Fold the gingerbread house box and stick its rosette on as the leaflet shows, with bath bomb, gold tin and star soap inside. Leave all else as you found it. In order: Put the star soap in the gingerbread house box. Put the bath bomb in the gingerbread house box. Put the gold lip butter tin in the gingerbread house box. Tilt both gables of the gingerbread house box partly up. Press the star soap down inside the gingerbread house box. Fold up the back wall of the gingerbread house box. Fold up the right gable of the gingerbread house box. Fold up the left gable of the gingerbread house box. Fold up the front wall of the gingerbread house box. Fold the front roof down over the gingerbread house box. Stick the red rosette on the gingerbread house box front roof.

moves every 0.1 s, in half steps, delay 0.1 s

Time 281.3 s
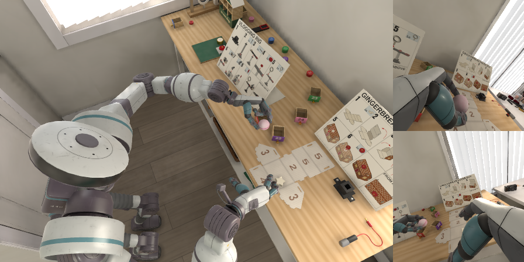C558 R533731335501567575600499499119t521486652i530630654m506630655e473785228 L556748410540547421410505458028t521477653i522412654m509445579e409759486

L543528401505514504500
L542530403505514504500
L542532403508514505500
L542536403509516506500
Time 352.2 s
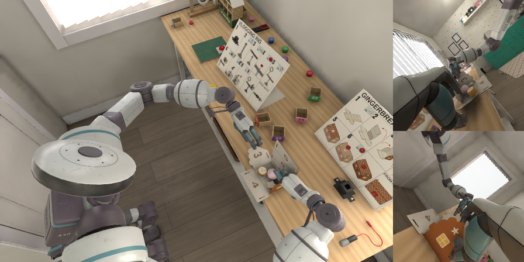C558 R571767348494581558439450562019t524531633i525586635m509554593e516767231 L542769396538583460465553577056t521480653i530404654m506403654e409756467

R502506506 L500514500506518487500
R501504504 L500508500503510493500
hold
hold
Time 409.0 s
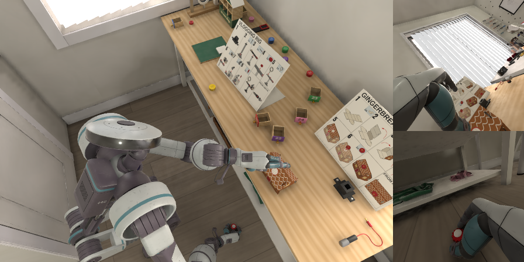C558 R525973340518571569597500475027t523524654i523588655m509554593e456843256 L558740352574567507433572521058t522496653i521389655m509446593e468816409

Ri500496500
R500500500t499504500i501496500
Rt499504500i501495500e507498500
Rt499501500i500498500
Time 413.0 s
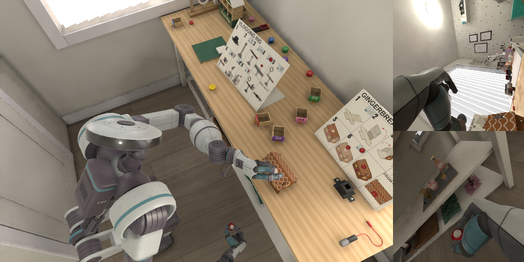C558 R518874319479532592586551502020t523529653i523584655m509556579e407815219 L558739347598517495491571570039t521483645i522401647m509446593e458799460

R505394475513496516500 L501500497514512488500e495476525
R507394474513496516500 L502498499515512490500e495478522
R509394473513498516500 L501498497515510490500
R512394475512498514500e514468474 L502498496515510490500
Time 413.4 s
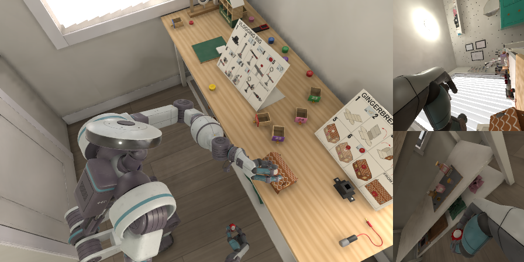C558 R519848312473521594579561509020t523529653i523584655m509556579e410805210 L559739346599509487504562578039t522483645i522401647m509446593e457795465

R514394477512498514500e512482485 L501500497515510490500
R515394476510498515500e518480484 L501498497515510490500
R518396476510498515500 L501500494517510489500
R522394479510498515500 L501498494518510491500
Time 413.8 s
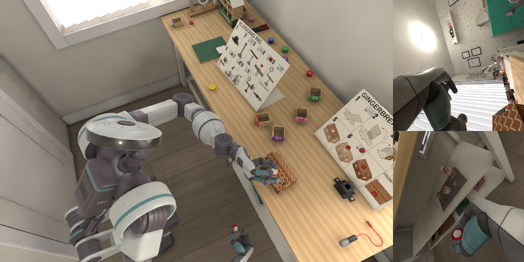C558 R521825307470512595572568514020t523529653i523584655m509556579e412798205 L559738345598503481514553584039t522483645i522401647m509446593e457788470

R525394479510498515500 L501500494516510492500
R526394481508498516500 L499498496516510492500
R530396483508498516500 L500502493518510491500
R533396485507498514500 L500500493518508491500
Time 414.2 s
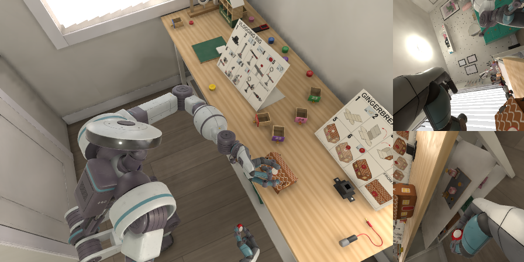C558 R526802303468504595564574518020t523529653i523584655m509556579e419792200 L559738344597499475523541588039t522483645i522401647m509446593e458777475

R537396488507498514500 L499502491519508492500
R541396490507498514500 L499500491521508491500
R546398494507498514500 L499500491521506491500
R549400499505496516500 L498502489521506491500
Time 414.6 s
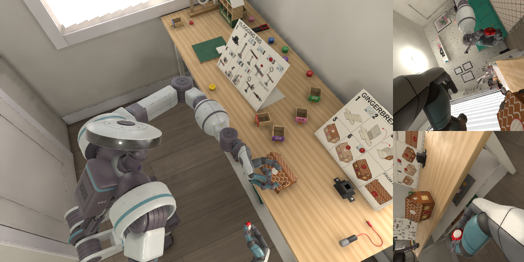C558 R533779300467497594556580522020t523529653i523584655m509556579e432785196 L559738341595496469531526592039t522483645i522401647m509446593e460765479

R554402503504496517500 L497502488521506491500
R558404508504496517500 L498502487522506490500
R562408514504496517500e598442493 L497504485524504489500
R568414520501496516500 L496504483524502489500
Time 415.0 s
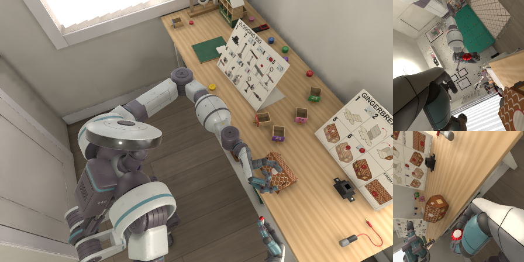C558 R545759301465491593546585526020t523529653i523584655m509556579e450776193 L558738339593494465536509593039t522483645i522401647m509446593e462751481

R575422530501496516500 L496506483526502488500
R578432540499494517500 L497506481526502488500
R583446551498492518500 L496506479526500485500
R585460561497492517500 L496506479528498484500
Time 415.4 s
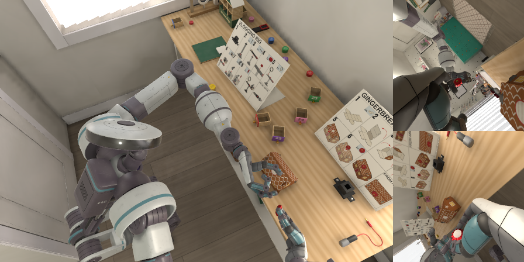C558 R560743308462487591533590527020t523529653i523584655m509556579e474762194 L557739335592492463536489592039t522483645i522401647m509446593e464735479

R575478563495492515500 L497504481526496485500
R556494557495494510500 L497502485520496487500
R535502539497496507500 L499502491512498492500
R515504519
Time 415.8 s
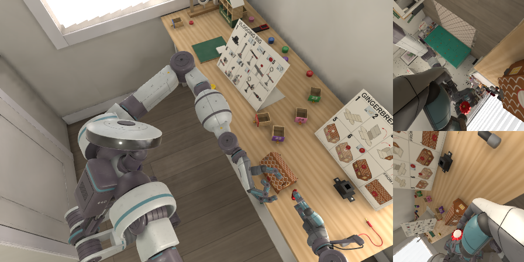C558 R575738320457486589523594526020t523529653i523584655m509556579e495745202 L557740331592488463532470590039t522483645i522401647m509446593e467719475

Rt500507499i501493499 L499500498503500501500
Rt500504499i500496499
Rm500500502 L499500498500500500500
Rm500499503 L506500498t500498496i500501497
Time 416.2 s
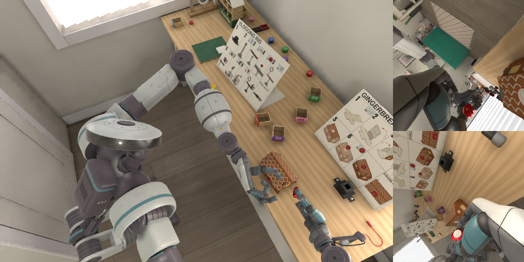C558 R575739322457486589522594526021t523529653i523584655m509556579e498742203 L557740331592488463532468589039t522483645i522401647m509446593e467716474

L517498494496502501500t500495499i500505499m500500499
L528494484493502500500t500500498i500500498m500501500
L539496479490502499500t500497500i500503500m500500499
L542494477492502498500t501492498i501507498m500500497
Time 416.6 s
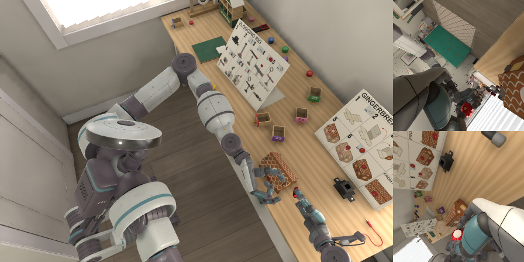C558 R575739322457486589522594526020t523528653i523584655m509555582e498743203 L560739329592487463532471590035t522480643i523404645m509446592e469720473

L541494478492504498500t501500500i500499500m500499500
L536492481t500497499i500503499m500500499
L529496486t501495498i501505498m500500496
L526494488497500499500t500493498m500500496
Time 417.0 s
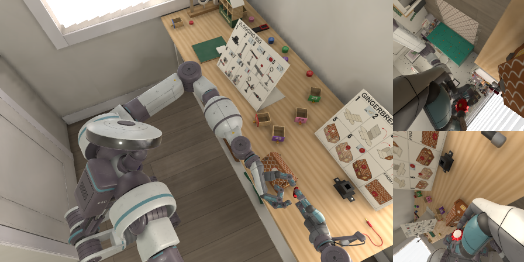C558 R575739322457486589522594526020t523528653i523584655m509555582e498743203 L569738324591485461534475591030t523477642i523407644m509445591e474729468

L524496489t500506499i499494499m500500503
Rt499503500i501496500m500500501 L519498492
Rt499503500i501496500m500501500 L511498498
Rt499500501i500501501m500500511 L502500499t500503500i500498500
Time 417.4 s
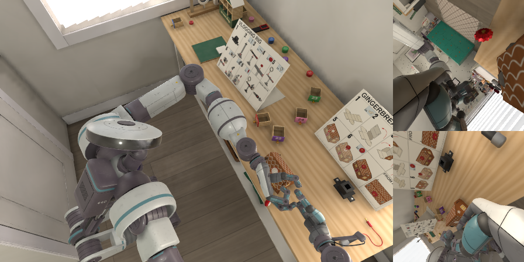C558 R575739322457486589522594526013t523533653i524579654m509555582e498743203 L574737322591484462534476591034t523479641i523404643m509446592e477730465

Rt499503501i500499501
Rt499503501i500498501
Rt499505500i500496500
Rt500506500i500494500
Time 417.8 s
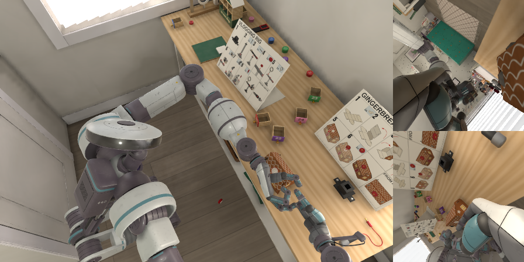C558 R575739322457486589522594526009t521536654i524577655m509555593e498743203 L574737322591484462534476591036t523481641i523403643m509445593e477730464

Rt500506500i500494500
Rt500505500i501495500
Rt500505500i501494500
Rt500506500i501494500
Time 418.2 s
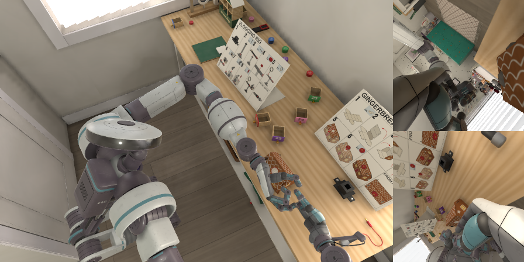C558 R575739322457486589522594526001t521542654i524571655m509555593e498743203 L574737322591484462534476591036t523481641i523403643m509445593e477730464

Rt500505500i501494500
Rt500506500
Rt500502499
Rt500506498i500495498m500500499
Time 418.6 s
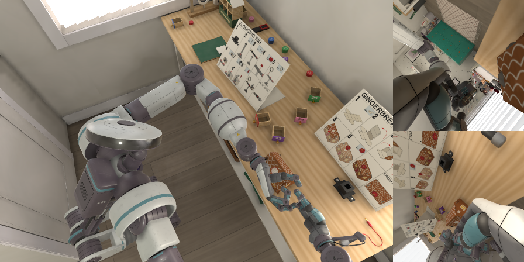C558 R575739322457486589522594526000t522548654i525565655m509555593e498743203 L574737322591484462534476591036t523481641i523403643m509445593e477730464

Rt500505499i500497499m500500498
Rt500505499m500500497
Rt500504499i500501500m500500499
Rt500503499i500502500
Rm500500502
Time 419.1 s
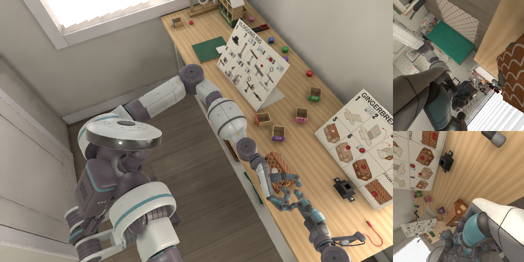C558 R575739322457486589522594526000t521547654i525563655m509555590e498743203 L574737322591484462534476591036t523481641i523403643m509445593e477730464

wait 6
Rt500503499
Ri500502501
hold
hold
Rt500505499i500499500m500500499
Rm500500498
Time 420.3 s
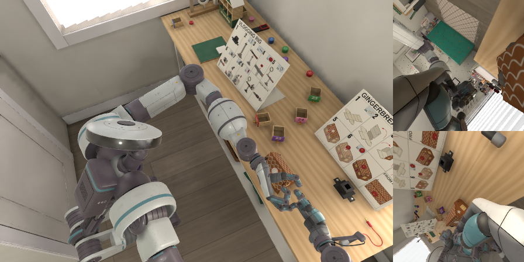C558 R575739322457486589522594526000t521548654i526565655m509555592e498743203 L574737322591484462534476591036t523481641i523403643m509445593e477730464

Rt500504499m500500497
Rt501504499i501497499m500500497
Rm500500497 L498500501
Rt500504499m500500497 L484502505
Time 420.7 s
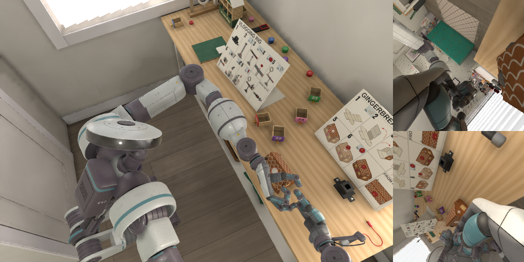C558 R575739322457486589522594526000t521549653i526566655m509555589e498743203 L574737322591484462534476591036t523481641i523403643m509445593e477730464

L467506515
Rm500500498 L449508524
L438510529498502501500
Rt500503499 L428514533490506511500
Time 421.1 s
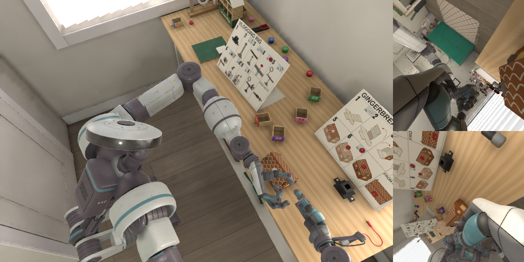C558 R575739322457486589522594526000t521550653i526566655m509555586e498743203 L566738326591484462534476591036t523481641i523403643m509445593e474731469

L426518536483510521500
L422530546479510526500
L422542553476510523500
L424552559479508519500
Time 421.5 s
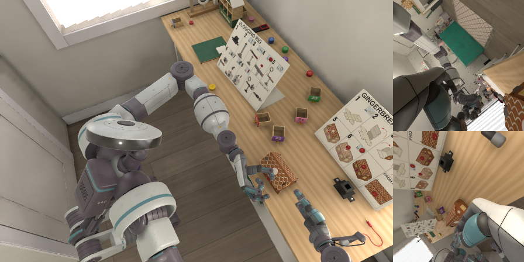C558 R575739321457486589522594526000t521550653i526566655m509555586e498743203 L549744334590492458542493591036t523481641i523403643m509445593e464739480

Ri500497499 L429558563479506516500
L433562563480504513500
Rt500502499 L435566561480504510500
L435568561482502509500
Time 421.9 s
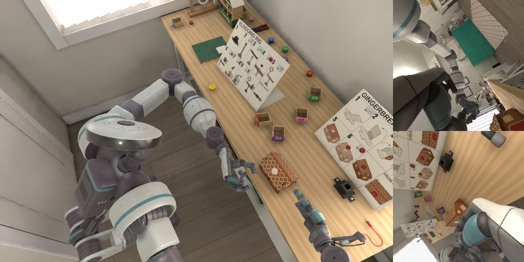C558 R575739322457486589522594526000t521550653i526566655m509555586e498743203 L534756347589496455545511589036t523481641i523403643m509445593e446762492

L438570562484500508500
Rt500503499 L439570561483500506500
L441572560483500506500
L442574562484498505500
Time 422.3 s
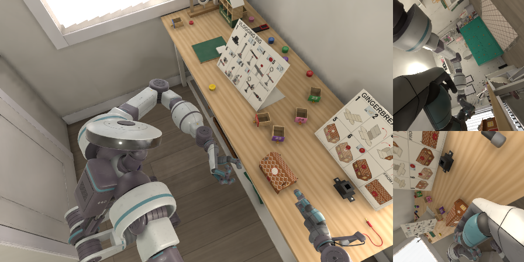C558 R575739322457486589522594526000t521549653i526566655m509555586e498743203 L521771359589496456544524586036t523481641i523403643m509445593e421785496

L442574562486498504500
L444576560484496505500
L446578559486496507500
L446580559487496506500
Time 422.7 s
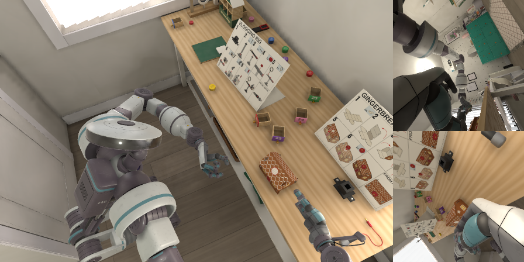C558 R575739322457486589522594526000t521550653i526566655m509555586e498743203 L509786372591495458541535584036t523481641i523403643m509445593e393801495

L445578558486494504500
L445580558486494504500
L446580557486494504500
L447580558486494504500
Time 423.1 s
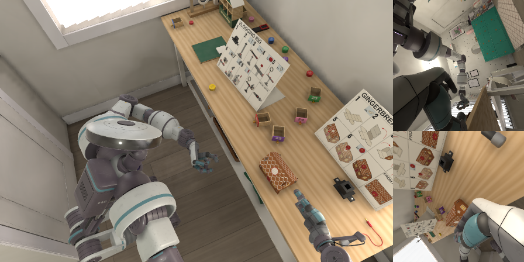C558 R575739322457486589522594526000t521550653i526566655m509555586e498743203 L497802384592495461537544582036t523481641i523403643m509445593e367807491

Rt500502499 L446582557487492506500
L448582556487492506500
L450580552489492505500e435492485
L457568545491494504500
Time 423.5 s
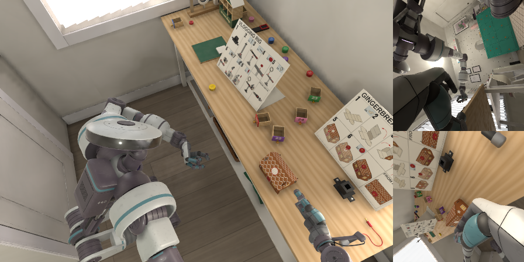C558 R575739322457486589522594526000t521549653i526566655m509555586e498743203 L487816394594495465532552579036t523481641i523403643m509445593e348807486

L470552534492494503500
L484530520
hold
Rt500503499 L500502500
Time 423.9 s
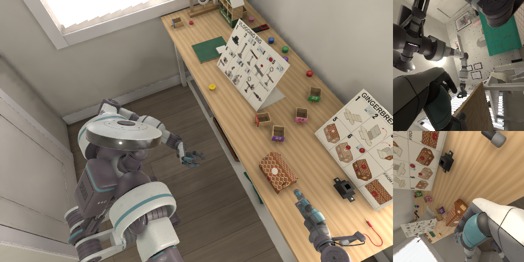C558 R575739322457486589522594526000t521549653i526566655m509555586e498743203 L480827402595495468528557577036t523481641i523403643m509445593e340806484

hold
L498504501
L488518510502496503500
L474538519503492508500
L460556531507488510500
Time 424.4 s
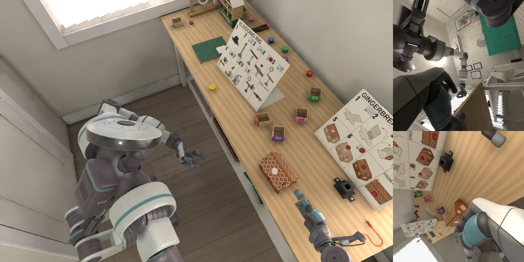C558 R575739322457486589522594526000t521549653i526566655m509555586e498743203 L479829402595496470527557578036t523481641i523403643m509445593e339806484

L451570542509486513500
L447576551509484513500
L447576551509482513500e456466498
L448574553510482512500
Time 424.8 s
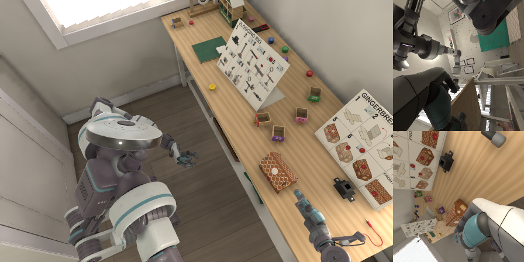C558 R575739322457486589522594526000t521549653i526566655m509555586e498743203 L470843411598506479514554583036t523481641i523403643m509445593e329800483

L447574554510482512500
L447574554510482512500
L448574553510482512500
L446576549510480512500
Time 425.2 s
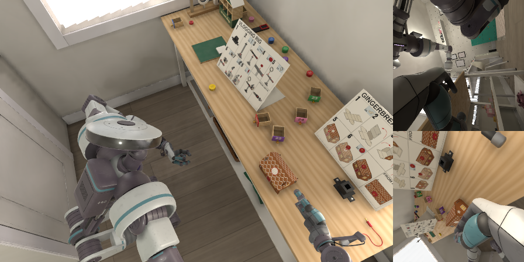C558 R575739322457486589522594526000t521549653i526566655m509555586e498742203 L459859423598516492499549587036t523481641i523403643m509445593e321794482

L448576548510480512500
L447576544513478513500e470492484
L446578542513478513500
L444582539516478513500
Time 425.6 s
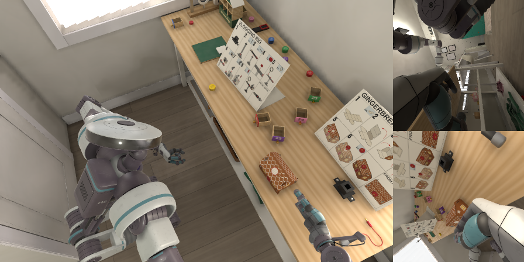C558 R575739322457486589522594526000t521549653i526566655m509555586e498742203 L449873433597523505485542590036t523481641i523403643m509445593e314792479

L446582535516476513500
L446584531516474513500
L445586526516474513500
L447588521519474514500
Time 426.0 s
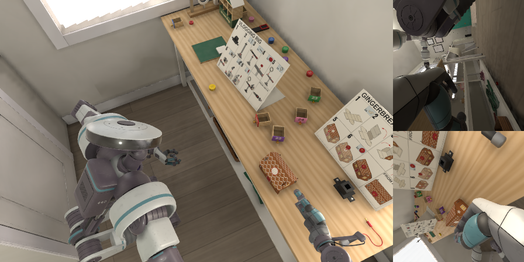C558 R575739322457486589522594526000t521549653i526566655m509555586e498743203 L436893442591531526465529589036t523481641i523403643m509445593e308794471

L446588516520474516500e466536429
L446590512520474516500e466540419
L446590509520472516500e468548406
L446592504523472516500
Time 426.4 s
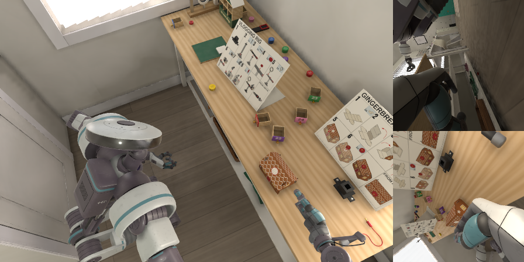C558 R575739322457486589522594526000t521549653i526566655m509555586e498742203 L424912447582535546448512584036t523481641i523403643m509445593e301802457

L446590504523472516500
L445590507523474516500
L448588508521474515500
L456574510518478512500
